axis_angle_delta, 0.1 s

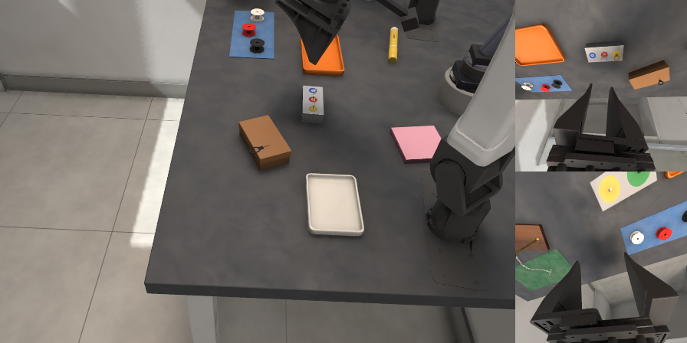R 398 -294 121, 3 1 -100, 5 100 1, 75. L 280 85 113, 35 -7 -94, 21 98 1, 30. Camera 285 718 501, 9 -67 -73, -98 -17 4

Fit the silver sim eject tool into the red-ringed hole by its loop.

done
